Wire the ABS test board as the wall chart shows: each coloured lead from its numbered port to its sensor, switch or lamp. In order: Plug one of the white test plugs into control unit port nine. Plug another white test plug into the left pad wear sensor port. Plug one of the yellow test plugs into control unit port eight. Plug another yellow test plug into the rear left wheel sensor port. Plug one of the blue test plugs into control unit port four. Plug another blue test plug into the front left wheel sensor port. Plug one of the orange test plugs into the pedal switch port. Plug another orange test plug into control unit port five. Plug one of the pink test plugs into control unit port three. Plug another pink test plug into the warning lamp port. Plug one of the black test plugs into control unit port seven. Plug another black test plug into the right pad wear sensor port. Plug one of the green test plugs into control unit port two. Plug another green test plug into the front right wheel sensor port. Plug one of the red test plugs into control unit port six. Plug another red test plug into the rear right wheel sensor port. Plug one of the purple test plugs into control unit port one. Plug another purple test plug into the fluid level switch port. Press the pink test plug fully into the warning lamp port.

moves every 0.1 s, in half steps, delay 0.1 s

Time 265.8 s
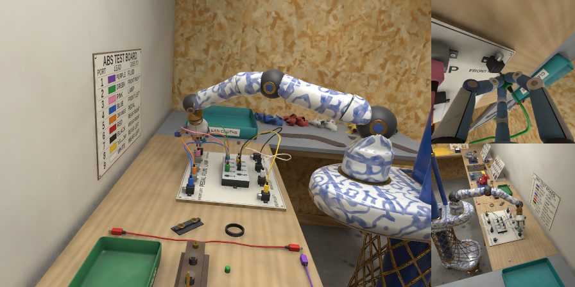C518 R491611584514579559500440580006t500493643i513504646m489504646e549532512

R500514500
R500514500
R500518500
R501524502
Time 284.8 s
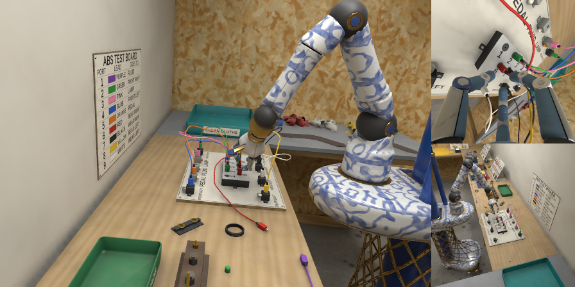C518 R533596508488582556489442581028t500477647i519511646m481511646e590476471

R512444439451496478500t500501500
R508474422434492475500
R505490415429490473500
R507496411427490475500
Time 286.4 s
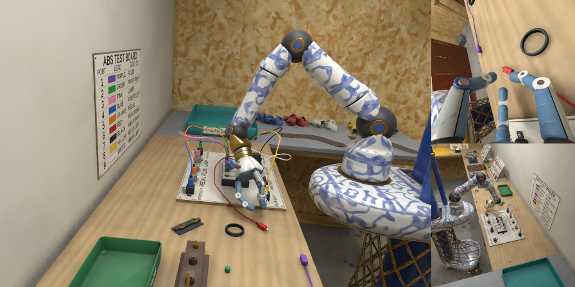C518 R541616457529566431475575561027t500479647i519511646m481511646e560503502

hold
hold
hold
hold
R504506495
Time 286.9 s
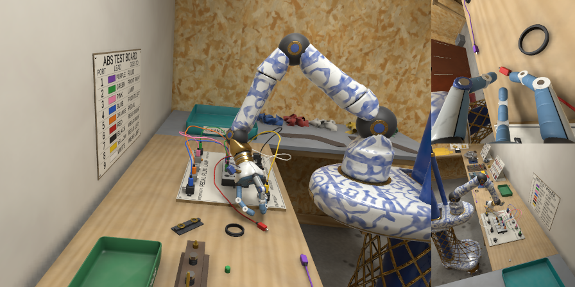C518 R541618457528567431475575562027t500479647i519511646m481511646e560503502

R507514488500502500500
R506520481502504499500
R509522477
R510522479501502502500
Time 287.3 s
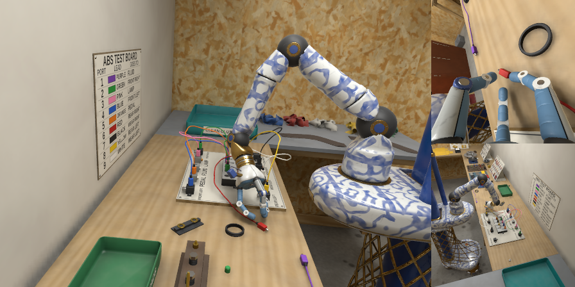C518 R542621454527567431476574562027t500479647i519511646m481511646e558505501

R508518480
R507512486
R503508491
Rm500501501
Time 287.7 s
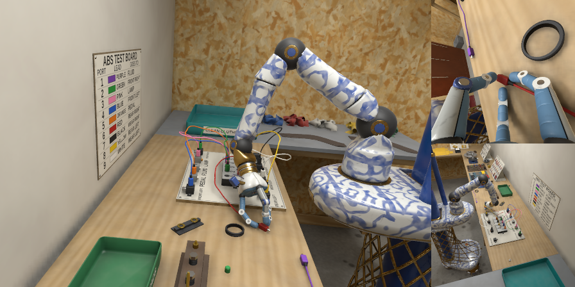C518 R544625450526567431476574563025t500479647i518509646m482509646e557507500

R502504496
Ri501503501m500503501
Ri501503502
Rm499504502
R502502496499502498500i501504502m499505502
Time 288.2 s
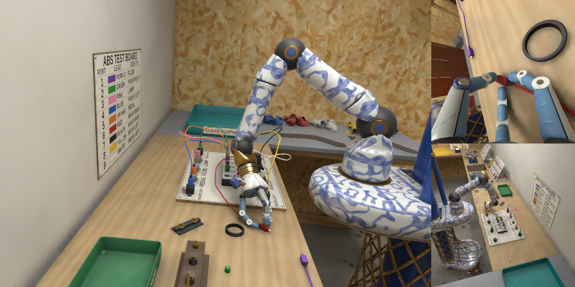C518 R544625450526567431476574563024t500479647i518509646m482508646e557507500

R504502492
R506506491i502505501m498505501
R504508492
Ri502505502m497506502
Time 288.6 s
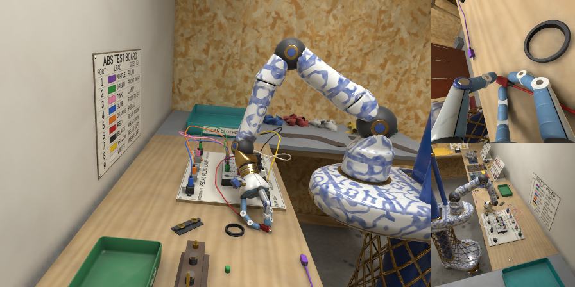C518 R544625449526567430477574563024t500479647i518509646m483509646e557507500

Ri502506502
hold
Ri503507502m496507503
R504506495
R504506492499492498500i503508503m495508503
R506508491499482498500
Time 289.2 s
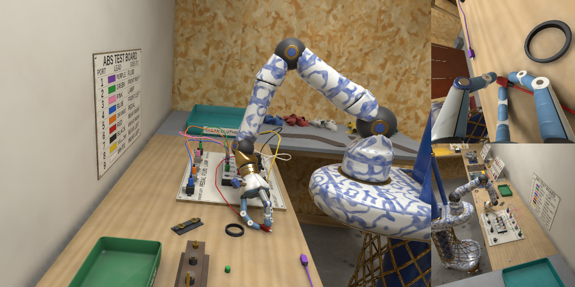C518 R545625449528567431475574562024t500479647i518509646m484509646e556507500

R506510491500484500500m494508503
R506512491500490500500i504508502
Rm493509503
Ri504509503
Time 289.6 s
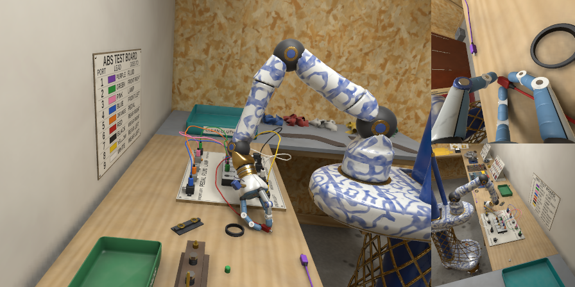C518 R545625448533567433470574560023t500479647i517509646m484509645e555508497

R504510495i504510503m492510504
Ri505510503
Rt500503500i501505502m497505503
Rt500505500i497501501m501501502
Rt500505500i497500501m502500501
Rt500505500i497500501m503500501
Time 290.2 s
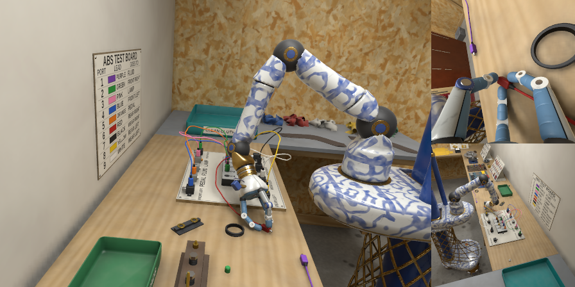C518 R545625448533567433470574560017t500483647i515506646m485506646e555508497

Rt500505500i501503501m499503501
Rt500505500m499504501
Rt500501499i499503500m501503500
Rt500508495i488497495m512496495
R502504499t500516490i478491487m522490487
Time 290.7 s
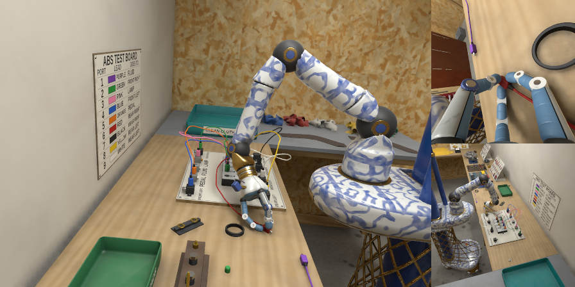C518 R545626447533567433470575560014t500487647i515505645m486505645e555509497

Rt500521487i472487481m528487481
R500502500
Ri474489482
Rt500518489i475489483
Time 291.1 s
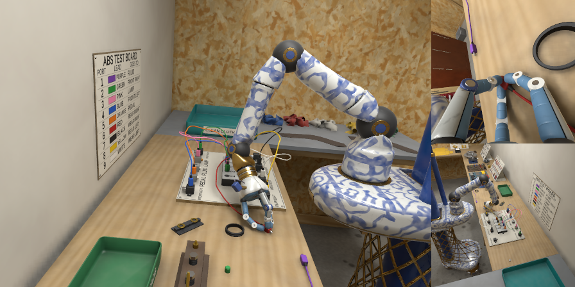C518 R546626447534566433470575559008t500490644i512503644m487504645e555509497

Rm528489481
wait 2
R500478500
R499452503501498502500
R502426511505496507500t500513493i474489482m529488479
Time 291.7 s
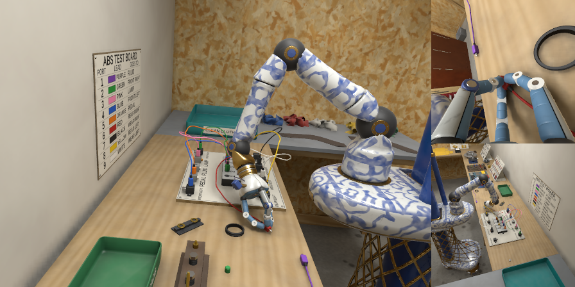C518 R546621447533567434470574559006t500494642i512504644m487504645e558504497

R506410523506494513500
R509394538510486522500t500511494i473490482
R510382551513480530500
R512374557517478532500
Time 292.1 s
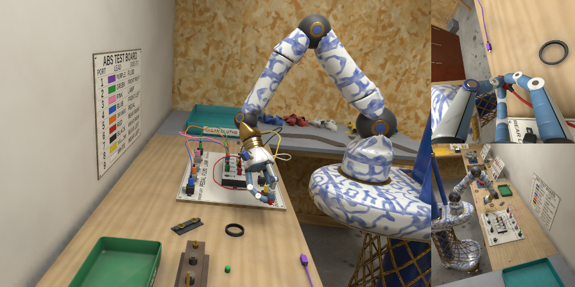C518 R547599456527577442453563561006t500494643i512504644m487504645e577484493

R513374559520476533500
R514374563520474533500
R513380569519472531500i472490481m530488478
R512400589516466530500
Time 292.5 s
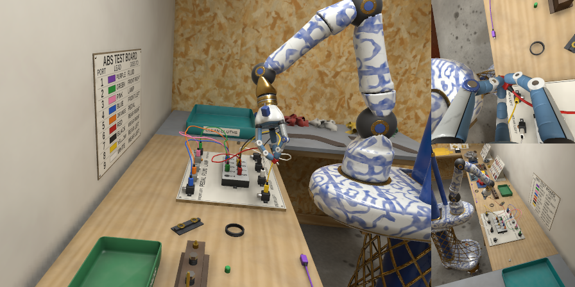C518 R549572470514589458428539558006t500494643i512504644m487504645e607470487

R512426610512462528500
R509458627506458527500
R509484637502456525500t500510494m531489477
R509498641501456523500
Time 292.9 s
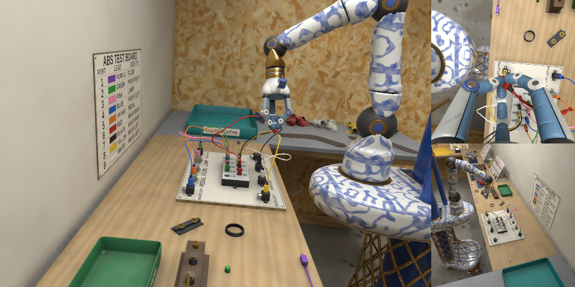C518 R551562496505593465408518535006t500494643i512504644m487504645e615469488

R509500644501458523500i472491480
R510500643501458523500
R510502643503456522500
R507502642504456524500
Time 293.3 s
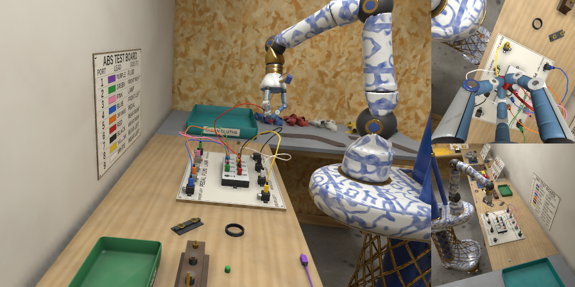C518 R553561527500594465400501504006t500494643i512504644m487504645e608471497

R509502644504456524500t500509495i471491480m532489476
R510502643506456523500
R510502643506458523500
R510504643505458525500t500508496m531490477
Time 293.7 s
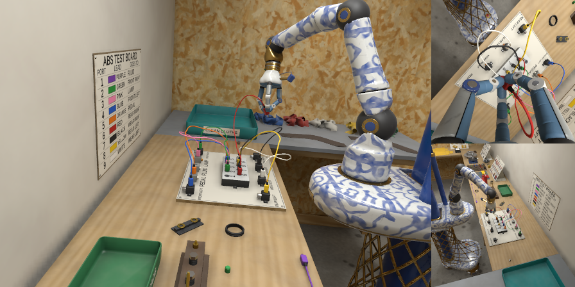C518 R555561557494594466405484472006t500494643i512504644m487504645e600478513

R511514640504456527500
R510548621497458531500m532490476
R508586596486460536500
R506618559477470540500
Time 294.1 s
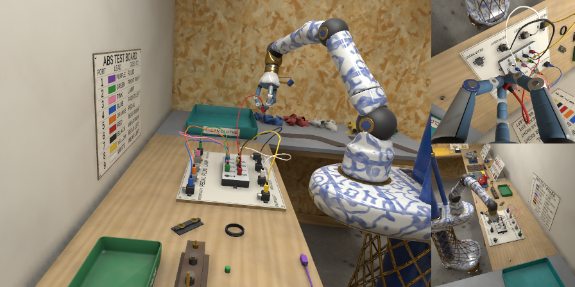C518 R556571583485590458425462446006t500494643i512504644m487505645e597493537

R502636525473478538500
R502630506478486527500t499507496i470492479
R501618502484492518500
R501598502492496510500
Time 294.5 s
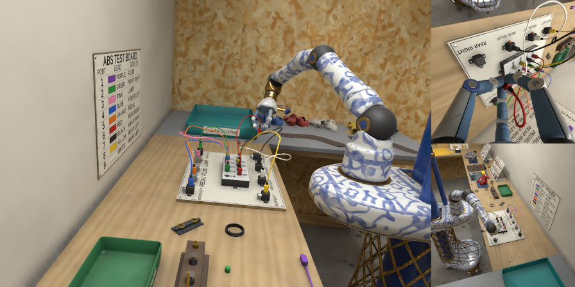C518 R556597585473576441442438447006t500494643i512505644m487505645e599514554

R503576501t499506497m532491476
R502552499t499506497
R500534500t499506497
R500516500t499506497
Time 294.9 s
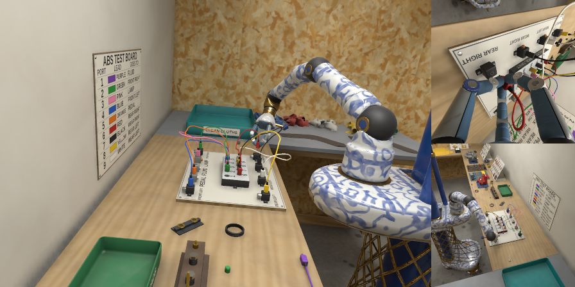C518 R556610585473575440443437447006t500493643i512505644m487505645e599522557

Rt499506497
R500500500
Rt499505498m533491475
Rt499505498
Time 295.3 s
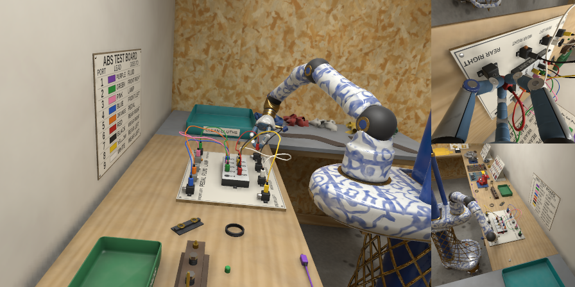C518 R556611585473576440443437447006t500493643i512505644m487505645e599522557

Rt499505498
Rt499505498
Rt499505498
R500498500501500502500t499505498
R500498500511500502500t499504498
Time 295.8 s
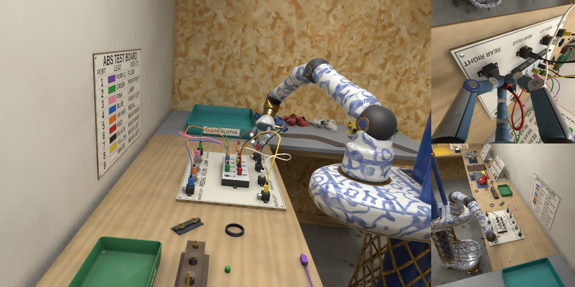C518 R556611585472576441443437447006t500493644i512505644m487505645e599521557

R500496500520500501500t499504498i470493479
R500496500522500500500t499504498
R500498500517500500500t499504498
R498504501510500500500t499504498m534491474
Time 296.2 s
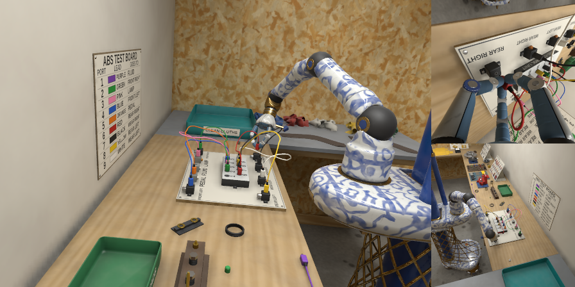C518 R556610586472582451444444439006t500493644i512505644m487505645e599513553

R500510500t499504498
R500512500t499504498
R500510500t499504499
R500508500t499504499
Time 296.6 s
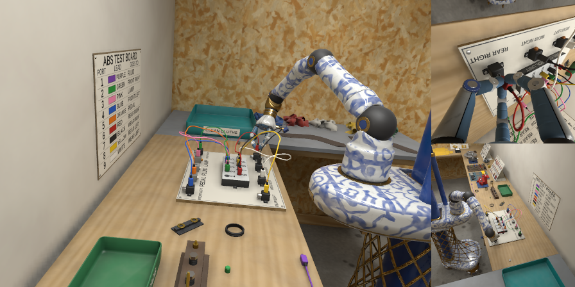C518 R556612586472584453444446438006t500493644i512505644m487505645e599513553

R500506500t499504498
Rt499504498
Rt499503498
Rt499503498i470494479
